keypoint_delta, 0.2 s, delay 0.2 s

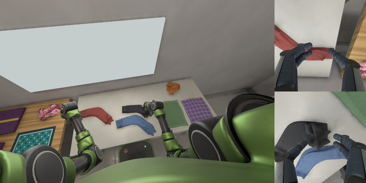R 96 882 337, 1 100 -1, 77 -1 -64, 70, tips 0 -44 145, 12 43 146, -12 43 147. L -523 818 245, 0 100 0, -99 0 -15, 42, tips 0 30 145, 12 -29 147, -12 -29 147. Base. Head -11 57. Camera 1750, 0 84 54, 100 0 0

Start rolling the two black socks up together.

R500490500495500505502502499t500500500i500500500m500501500 L500500500495500499504500501t500500500i500500500m500500500 B500500500
